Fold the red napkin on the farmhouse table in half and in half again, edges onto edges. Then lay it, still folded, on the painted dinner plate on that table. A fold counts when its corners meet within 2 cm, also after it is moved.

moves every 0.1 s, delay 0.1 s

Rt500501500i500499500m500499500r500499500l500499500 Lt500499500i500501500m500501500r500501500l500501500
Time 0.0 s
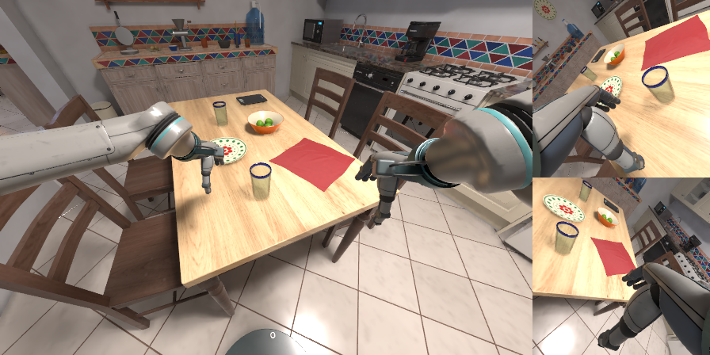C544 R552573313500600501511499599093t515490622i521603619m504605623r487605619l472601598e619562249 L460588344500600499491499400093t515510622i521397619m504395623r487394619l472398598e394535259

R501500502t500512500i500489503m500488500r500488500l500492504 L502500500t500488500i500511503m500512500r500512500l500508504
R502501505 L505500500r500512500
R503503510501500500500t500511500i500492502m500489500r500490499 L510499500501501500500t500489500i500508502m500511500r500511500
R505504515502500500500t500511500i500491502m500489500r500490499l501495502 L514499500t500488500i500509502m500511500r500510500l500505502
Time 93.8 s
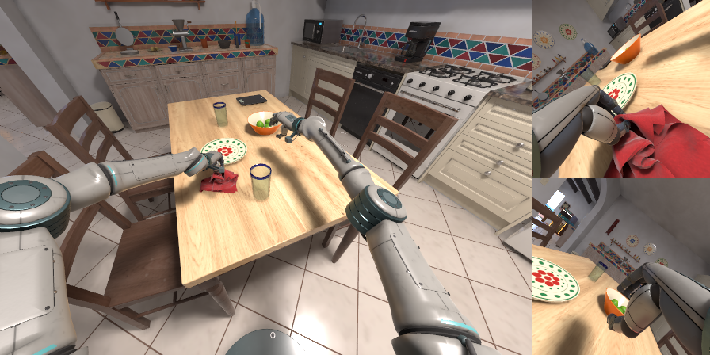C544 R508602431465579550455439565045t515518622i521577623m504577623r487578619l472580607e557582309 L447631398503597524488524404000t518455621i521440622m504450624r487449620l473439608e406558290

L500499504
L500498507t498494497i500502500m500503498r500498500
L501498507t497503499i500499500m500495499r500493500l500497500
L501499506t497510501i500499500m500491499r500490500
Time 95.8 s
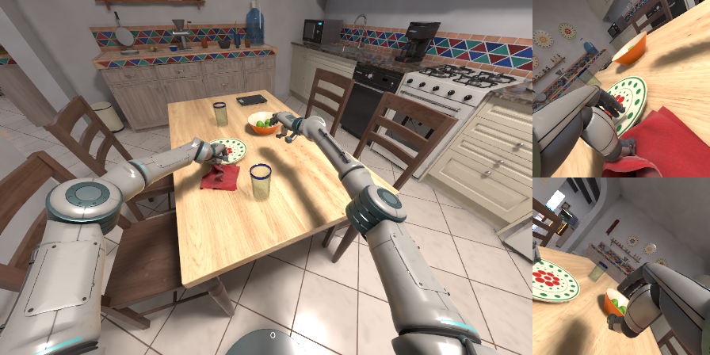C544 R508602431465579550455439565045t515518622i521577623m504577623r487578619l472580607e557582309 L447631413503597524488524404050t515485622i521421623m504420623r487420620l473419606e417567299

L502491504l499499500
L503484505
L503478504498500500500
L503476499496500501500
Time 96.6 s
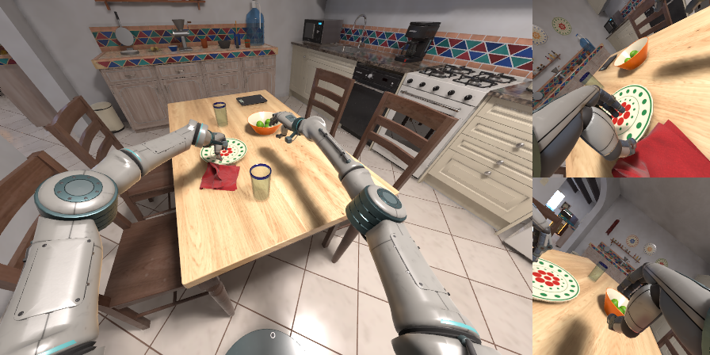C544 R508602431464579550455439565045t515518622i521577623m504577623r487578619l472580607e557582309 L448618409502599515488515402050t515485622i521421623m504420623r487420620l472418606e416559296

L494498469494500501500
L495499474495500500500
L497500481497500500500
L498501490498500500500
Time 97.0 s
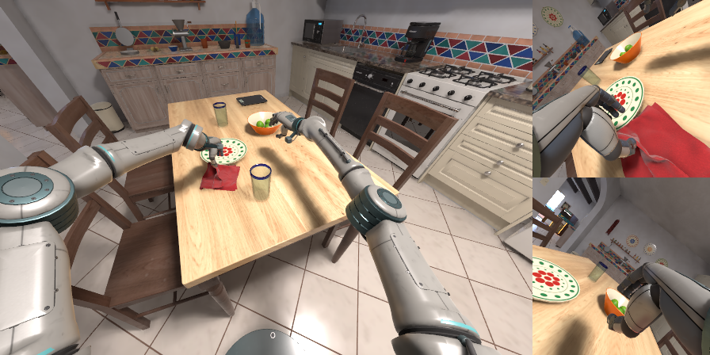C544 R508602431464579550455439565045t515518622i521577623m504577623r487578619l472580607e557582309 L446617397501600508488508401050t515485622i521421623m504420623r487420620l472418606e408554290

hold
hold
hold
L500500500500497500500t500495500i500503500m500505500r500505500l500502501
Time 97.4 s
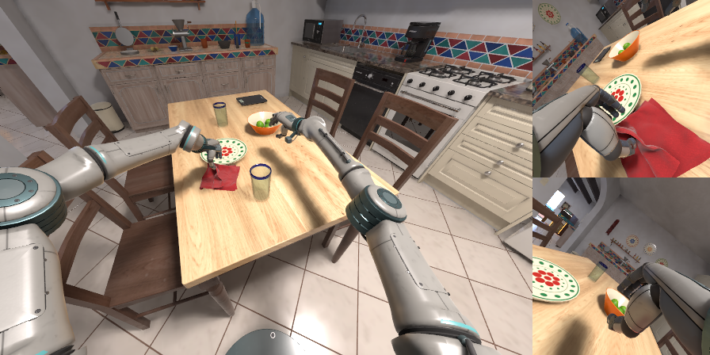C544 R508602431465579550455439565045t515518622i521577623m504577623r487578619l472580607e557582309 L446617396501600507488507401050t515485622i521421623m504420623r487420620l472418606e408553289

L500500499500494500500
L501501498499490500500i500504500l500503501
L502502497499486500500t501497500i500501500m500501500l500503501
L502502497500484500500t501493498i500503499m500502499
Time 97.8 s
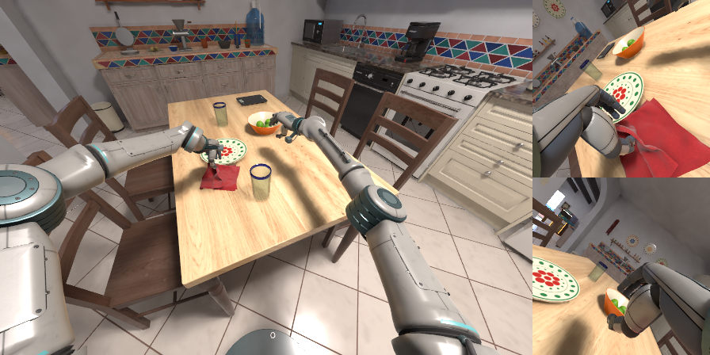C544 R508602431465579550455439565045t515518622i521577623m504577623r487578619l472580607e557582309 L446618395500600506500506400042t515481622i521424623m504425623r487424620l472421607e411550290

L501502497500483500500t500500499i500502500m500501500
L500502496499483500500t500501500i500501500m500499500
L501502497500482500500i500499500m500499500
L501502497500482500500
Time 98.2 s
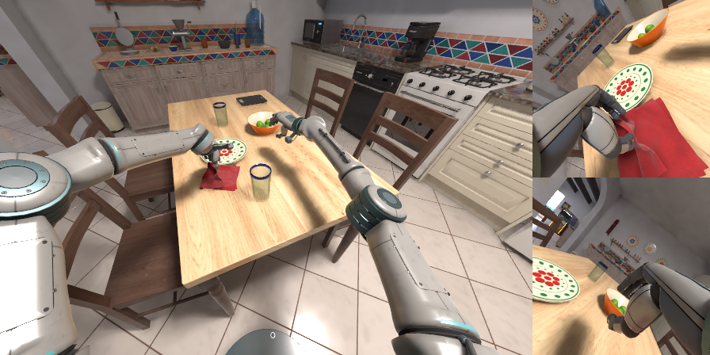C544 R508602431465579550455439565045t515518622i521577623m504577623r487578619l472580607e557582309 L446618393499600506526506404039t515479621i521426623m504425623r487424620l472423607e417546291

L501502497499482500500
L501502497499481500500
L501503497499481500500
L501503497499481500500
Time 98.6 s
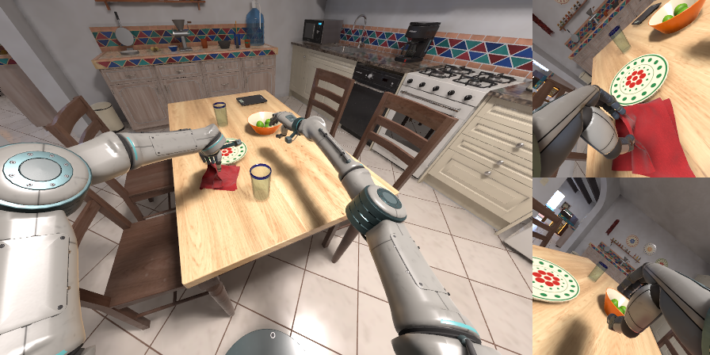C544 R508602431465579550455439565045t515518622i521577623m504577623r487578619l472580607e557582309 L447619392498600505552506415040t515480622i521425623m504425623r487424620l472423607e424545293

L501502497500481500500
L501502497500481500500
L501502497499481499500
L501503497499481499500
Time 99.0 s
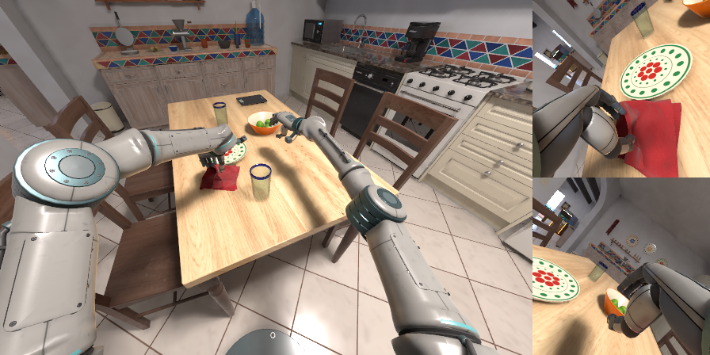C544 R508602431465579550455439565045t515518622i521577623m504577623r487578619l472580607e557582309 L447620391497600504574505433040t515480622i521425623m504425623r487424620l472423607e432546296

L501503497499481500500
L501502497499481500500
L500502497500481500500
L500502497500482500500
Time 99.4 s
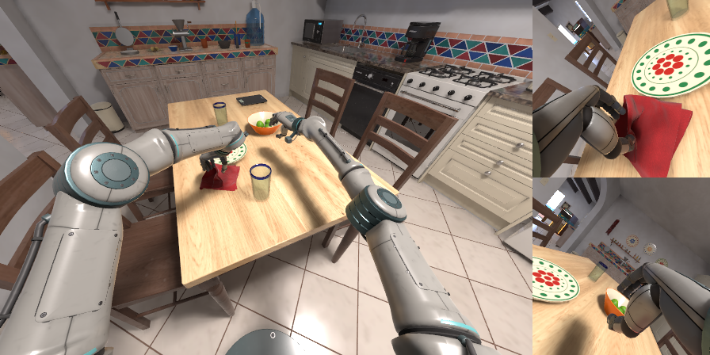C544 R508602431465579550455439565045t515518622i521577623m504577623r487578619l472580607e557582309 L447621389497600502590504457040t515480622i521425623m504425623r487424620l472423607e440550299

L500503497499482500500
L500502497499482500500
L500502497499483500500
L500502497499484500500
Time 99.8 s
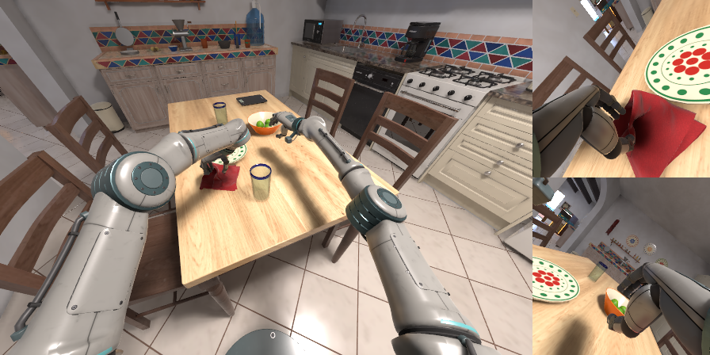C544 R508602431465579550455439565045t515518622i521577623m504577623r487578619l472580607e557582309 L447622388497600501599503483040t515480622i521425623m504425623r487424620l472423607e448557302

L500503497500485500500
L500502497500488500500
L500501498499492500500
hold
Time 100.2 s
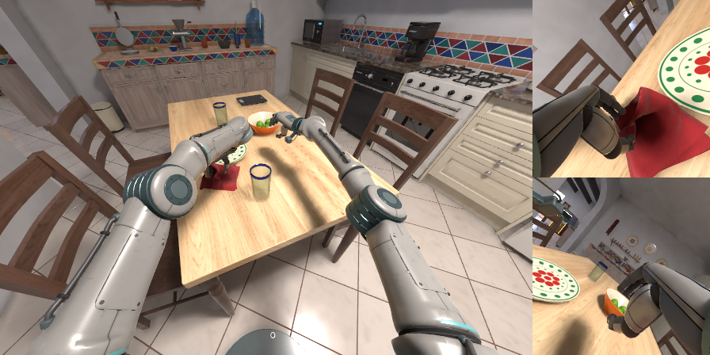C544 R508602431465579550455439565045t515518622i521577623m504577623r487578619l472580607e557582309 L447622387497600500600503502040t515480622i521425623m504425623r487424620l472423607e452562303

hold
L500500500
hold
L500501500
L499505500
L499509501
